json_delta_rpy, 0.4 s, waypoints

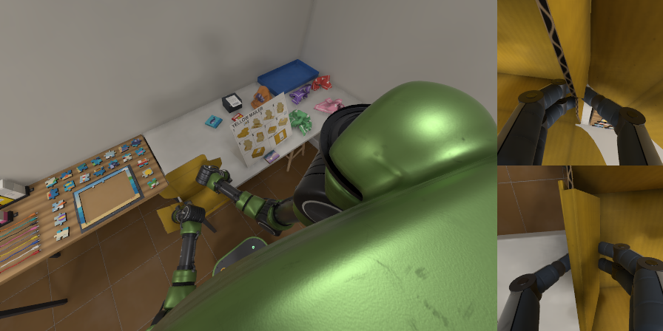R 473 -152 31, 0 4 -100, -2 100 4, 24, tips 0 -12 144, 12 29 146, -12 29 146. L 496 71 48, 58 -17 -79, 12 99 -12, 0, tips 0 8 144, 12 -7 146, -12 -5 146. Base. Camera 85 -40 925, 41 -30 -86, -59 -80 0

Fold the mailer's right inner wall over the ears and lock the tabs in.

{"right": {"position": {"x": 0.4, "y": 0.6, "z": 10.5}, "rotation": {"roll": -0.1, "pitch": 0.0, "yaw": 0.0}, "grip": 0.08, "thumb": {"thumb_x": 0.0, "thumb_y": 16.8, "thumb_z": -7.6}, "index": {"index_x": 0.0, "index_y": -17.2, "index_z": -4.9}, "middle": {"middle_x": 0.0, "middle_y": -16.3, "middle_z": -4.3}}, "left": {"position": {"x": 0.5, "y": 0.7, "z": -5.4}, "rotation": {"roll": 0.1, "pitch": 0.8, "yaw": 0.1}, "thumb": {"thumb_x": 0.0, "thumb_y": -17.3, "thumb_z": -7.8}, "index": {"index_x": 0.0, "index_y": 18.7, "index_z": -10.7}, "middle": {"middle_x": 0.0, "middle_y": 19.8, "middle_z": -10.6}}, "base": {"forward": 0.0, "left": 0.1, "turn_left": 0.0}}
